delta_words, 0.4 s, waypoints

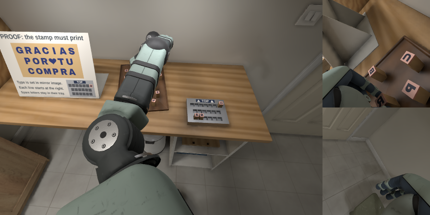R 472 377 -178, 0 100 0, 98 0 20, 81, tips 13 -10 103, 18 89 104, 3 90 105, -11 90 102. L -134 540 641, 0 100 0, 97 -1 23, 6, tips 13 -26 105, 13 -53 106, 6 -36 62, -8 -34 56. Base. Head 58 54. Camera 581, 0 81 58, 100 0 0

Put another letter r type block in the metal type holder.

R right 0 ccw 1 L up 9 away 1 tipaway 0 close 6t501485495i502514495m500500497r500500497 B500500500 E499500
